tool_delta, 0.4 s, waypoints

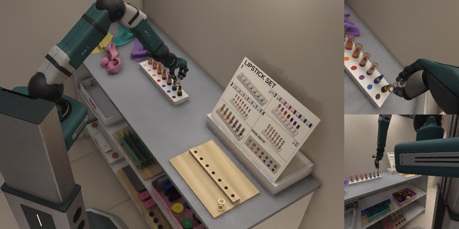R 44 1256 1479, 1 100 1, 75 -1 66, 14, tips 15 32 124, 23 61 125, 6 61 125. Base. Camera 1401, 1 71 70, 100 -1 0

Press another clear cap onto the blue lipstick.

R547523501500501492486t502520493i499491497m500491496 B500500500
